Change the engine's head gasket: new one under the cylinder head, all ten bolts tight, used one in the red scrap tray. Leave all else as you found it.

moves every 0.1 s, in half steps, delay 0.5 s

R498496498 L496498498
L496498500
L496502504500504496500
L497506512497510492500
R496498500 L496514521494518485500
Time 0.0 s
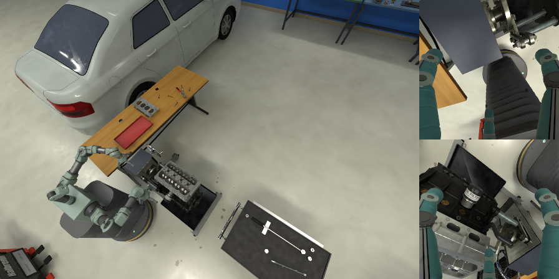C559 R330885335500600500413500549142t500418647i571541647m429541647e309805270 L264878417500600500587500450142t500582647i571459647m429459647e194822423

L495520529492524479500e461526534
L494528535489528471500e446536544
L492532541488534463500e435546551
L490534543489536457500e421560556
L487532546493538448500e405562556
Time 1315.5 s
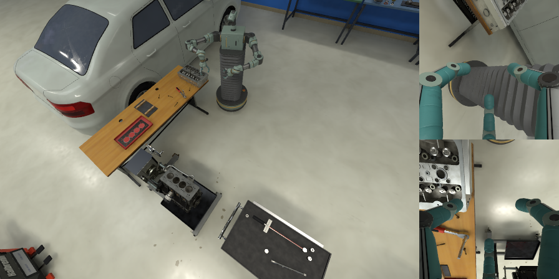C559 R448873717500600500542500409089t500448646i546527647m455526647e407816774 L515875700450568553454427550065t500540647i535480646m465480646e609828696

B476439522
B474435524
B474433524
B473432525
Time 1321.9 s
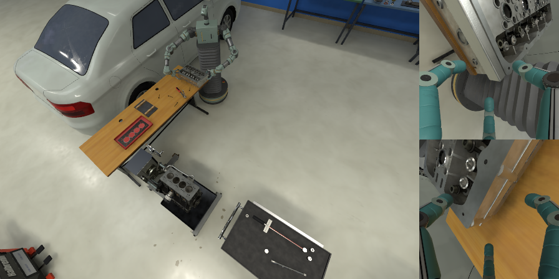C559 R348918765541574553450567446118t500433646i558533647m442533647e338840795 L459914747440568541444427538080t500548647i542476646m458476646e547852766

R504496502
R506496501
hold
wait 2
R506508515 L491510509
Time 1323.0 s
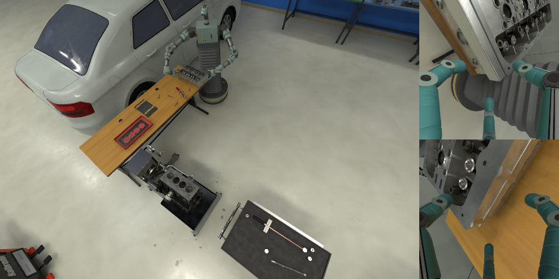C559 R349918765541574553449567445118t500433646i558533647m442533647e338840795 L459914747440568541444427538080t500548647i542476646m458476646e547852766

R514516517 L487518513
R512512515 L489514511
R507506511 L493508509
L497502506
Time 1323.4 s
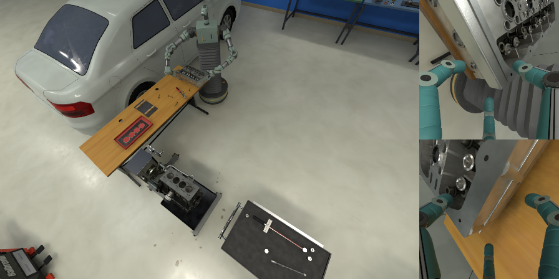C559 R350922769541574553449567445118t500433646i558533647m442533647e336842798 L455918749440568541444427538080t500548647i542476646m458476646e544855766

hold
hold
hold
Rt500506500i497498500m504498500 Lt500496500i496502500m504502500
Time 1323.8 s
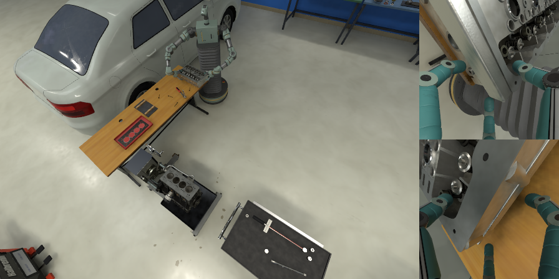C559 R352926771541574553450567445118t500433646i558533647m442533647e336844800 L452922752440568541444427538080t500548647i542476646m458476646e542858767

Rt500507500i496498500m505498500 Lt500495500
Ri496498500m505498500 Lt500495500i496502500m504503500
Rt500499500i496498500m505497500 Lt500495500i496502500m504503500
Ri496498500m505497500 Lt500495500i496502500m504502500
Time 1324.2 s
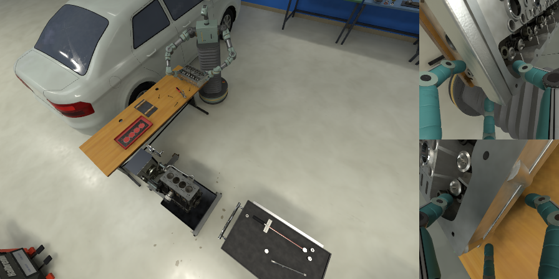C559 R353927772541574553449567445118t500433646i558533647m442533647e335844800 L451922752440568541444427538080t500548647i542476646m458476646e541858767

Ri496498500m505497500 Lt500495500i496502500m504502500
Ri496498500m505497500 Lt500495500i496502500m504502500
Ri496497500m505497500 Lt500495500i496502500m504502500
Ri496497500m505497500 Lt500495500i496503500m504502500
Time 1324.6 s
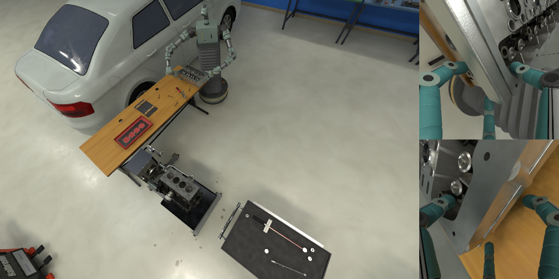C559 R353926772541574553450567445109t500436646i554531647m447531646e336844800 L451922752440568541444427538070t500542647i537479647m463479646e541858767

Ri496497500m504497500 Lt500495500i496503500m504502500
Ri496498500m504497500 Lt500495500i496503500m504502500
Ri495498500m504497500 Lt500501500i496502500m504502500
Ri495498500m505498500 Lt500501500i496502500m504503500
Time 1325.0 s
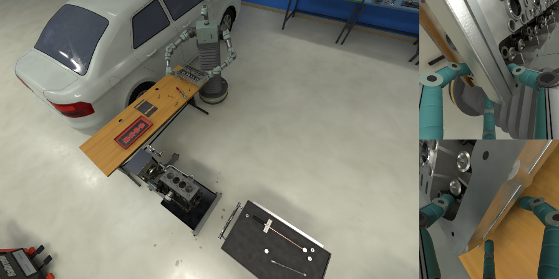C559 R353927772541574553450567445103t500435646i550529647m452528646e336844800 L451922752440568541444427538060t500537647i533481647m467481647e541858767

Ri496498500m505498500 Li496502500m504503500
Ri496497500m504498500 Li496502500m504503500
Ri496497500m504497500 Li496502500m504502500
Ri496497500m504497500 Li496502500m500499500
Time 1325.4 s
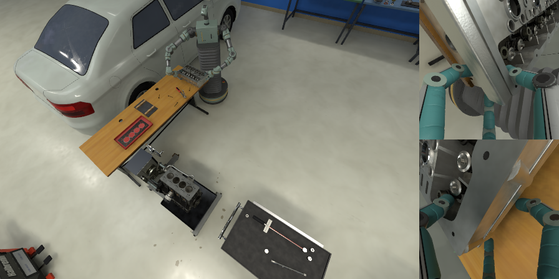C559 R353927772541574553449567445095t500434646i545526647m457524646e335844800 L451922752440568541444427538050t500532647i529484647m471483646e541858767

Ri496498500m504498500 Li496502500m499500500
Ri496498500m504498500 Li496502500m499500500
Ri496498500m504498500 Li496503500
Ri496498500m504498500 Li495503500
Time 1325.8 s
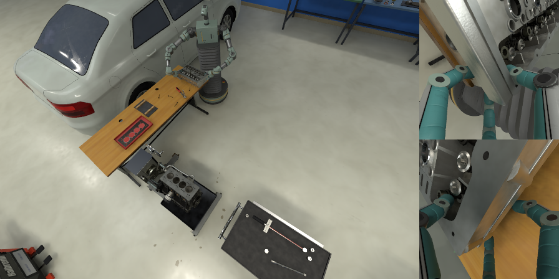C559 R353927772541574553449567445088t500434646i540523647m462522646e335844800 L451922752440568541444427538045t500534647i524486647m475486647e541858767

Ri496498500m504498500 Li495504500
Ri495498500m504498500 Li494504499
Ri496497500m504498500 Li494505499
Ri496497500m504498500 Li493505499
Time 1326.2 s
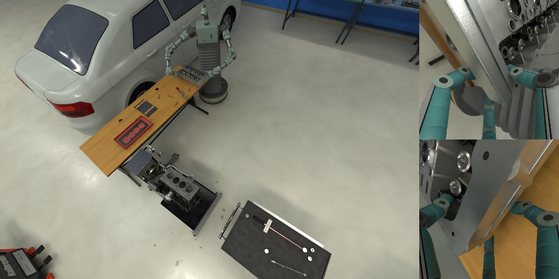C559 R353927772541574553449567445080t500434646i535520647m467519647e335844800 L451922752440568541443427538042t500534647i521487647m475486647e541858767

Ri496497500m504497500 Li494506499
Ri495498500m504497500 Li493506499
Ri495498500m504497500 Li493507498
Ri495498500m504497500 Li492507498
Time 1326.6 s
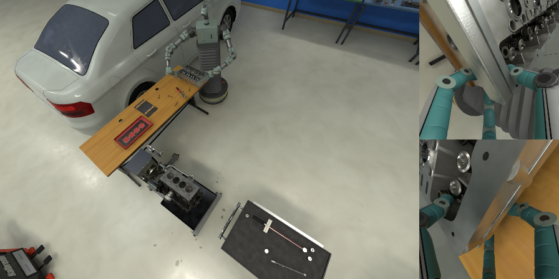C559 R353927772541574553449567445073t500434646i530518647m472516647e335844800 L452922752440568541443427538041t500535647i518488648m475486647e541858767

Ri496497500m505497500 Li492508498
Ri496497500m505496500 Li492508498
Ri496497500m505496499 Li491509497
Ri495497500m506495499 Li490509497
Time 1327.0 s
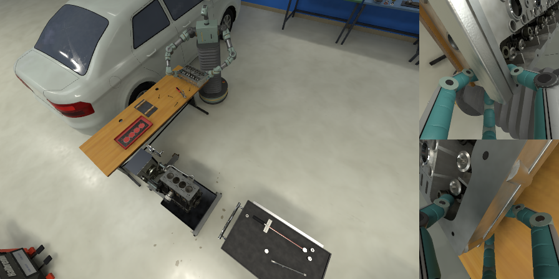C559 R353927772541574553449567445067t500434646i526515647m475515647e335844800 L452922751440569541443427538040t500535647i516488649m475486647e542858767

Ri495497500 Lt500491497i487511492m508504497
Ri495497500m501497499 Lt500477492i473521479m524514488
Ri495497500 Lt500466484i462527462m536521475
Rt500517500i490494494m511491494 Lt500463482i467527464m539523470
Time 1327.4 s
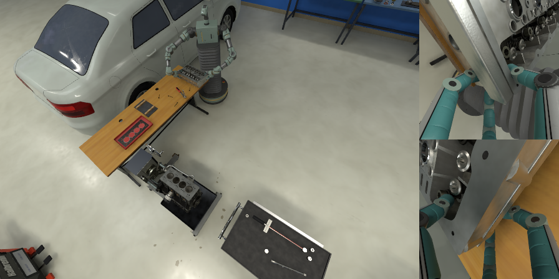C559 R352927772541574553449567445061t500434646i521512647m479514648e335844800 L452922751440569540443427539039t500536647i513488650m475486647e542858767

Rt500530498i476486484m526483484 Lt500464482i479524476
Rt500541493i465479469m538476470 Lt500467484i485524481m533523474
Rt500533491i462478465m539475466 Li486525481m533524474
Rt500522494i462479465 Li486525482m534525472
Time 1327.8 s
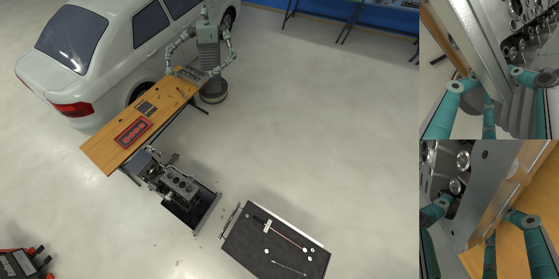C559 R352927772541574553449567445057t500434646i517510647m481514648e335844800 L452922752440569541443428539029t500533646i500491644m478487645e542858767

Rt500518496i461479465
Rt500514497i463479467 Lt500467484i487525483
Rt500514497 Li488526483
R497492508t500516496i466479469m522479476 Lt500467483i489526484m533526471
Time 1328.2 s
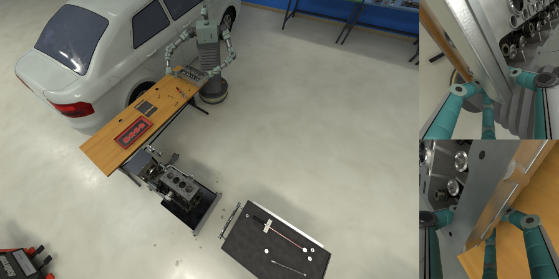C559 R353927771541575551449566445034t500462644i516508646m486512646e335844801 L452923753443570542442429540027t500530645i493491640m481487644e541857766

Rt500524491i458475464m523479478
Li491526486
Rm524478476
Rt500522492i458476461m524478473 Lt499467483i492526488
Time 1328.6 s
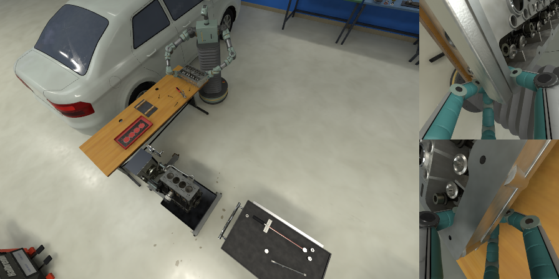C559 R353927771541576550449564443022t500465643i513508645m502507637e334844802 L452923753443570542442429540027t500531645i493492640m481487644e540857766

Ri458476460m524478471
Lt499467483i494526489m533527470
hold
Lt499466482i496526490
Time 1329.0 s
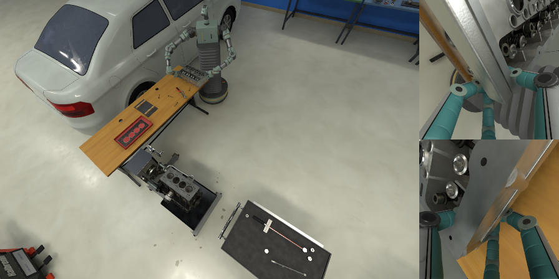C559 R353927771540578549448563442021t500467643i513507647m503507640e334843802 L452923753443571542442429540027t500531645i493492640m481487644e540857766

Lt499466482i497526491m533527469
Lt499466482i498526491
Lt499466482i499526492
Ri457477459
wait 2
Lt499482493i497512497m520515488
Lt500501500i499500500m501500500
Lt500501500i501500500m499499500
Lt500502500i502500499m498499500
Lt500502500i503500499m497499500
Rt500521493i457477458m524477470 Lt500508501i514496502m493496501
Lt500512501i529491504m488494502
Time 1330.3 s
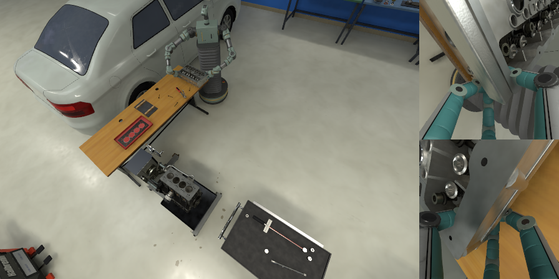C559 R353927771539578548448562441020t500467643i513507647m504507641e334843802 L452923753443571542441429540027t500531645i494491641m481488644e540857766

Lt500508501i539486503m491496502
Lt500502500i529494502
Lt500496500i513499501
L500498500t500494500i502503501
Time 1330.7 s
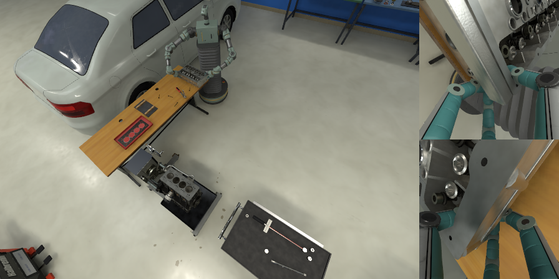C559 R353927771539578548448562441020t500467643i512507647m504507641e334843802 L452923752440569541443427539033t500535645i496488641m478486644e541858767

L498498498t500495500
L495498494
L493496493
L493496495
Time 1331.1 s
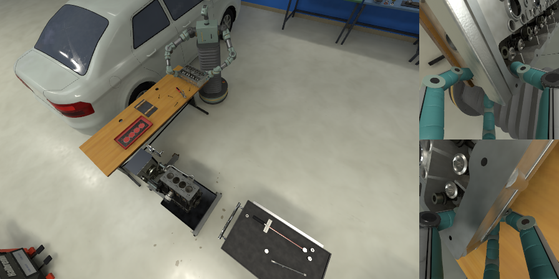C559 R353927771539578548448562441020t500467643i513507647m504507641e334843802 L451922752440568541444427538063t500544646i530478645m468481646e541858767

hold
hold
Ri456478457m524477469 L502498502
hold
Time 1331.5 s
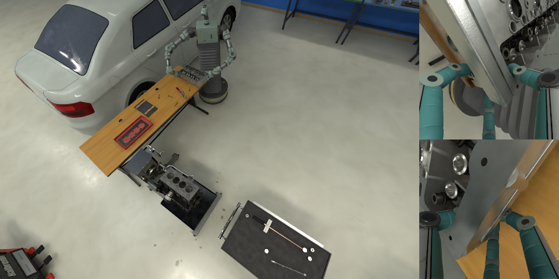C559 R353927771539578548448562441020t500467643i512507647m504507641e334843802 L451923751440568541444427538060t500538646i533481646m468481646e540858767

hold
Lt500496500i496502500m504503500
hold
Lt500496500i496502500
Lt500501500i496502500m499500500
L500496502t500501500i496503500m499500500
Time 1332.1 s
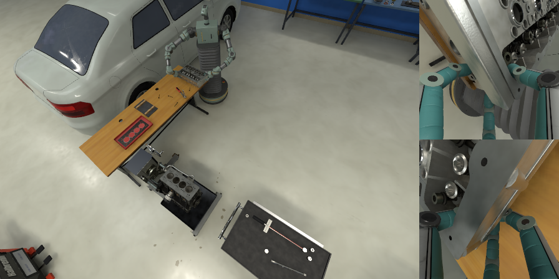C559 R353927771539578548448562441020t500467643i512507647m504507641e334843802 L450923750440568541444427538059t500538646i532481646m468481646e539858766

hold
Li496502500
Li496502500
Li496502500
Li496502500
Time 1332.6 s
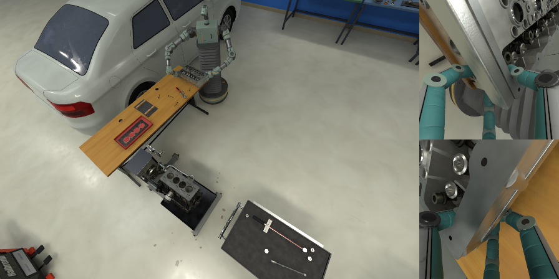C559 R353927771539578548448562441020t500467643i512507647m504507641e334843802 L450922750440568541444427538052t500535646i528483646m470483647e539858766

Li496502500
Rt500520494i456478456m524476468 Li496502500
Li496503500
Ri458476461 Li496503500
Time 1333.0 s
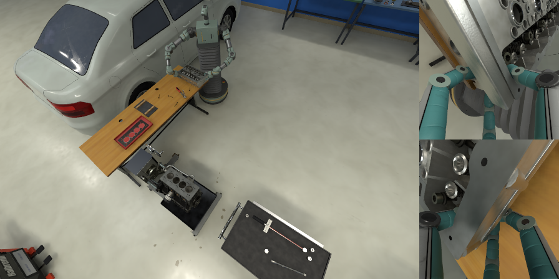C559 R353927771539578548448562441020t500467643i512507647m504507641e334843802 L450922750440568541444427538049t500536646i523486646m469483647e539858766

Li496503500
Ri458476460 Li495504499
Li495504499
Rm525477467 Li495505499
Li495505499
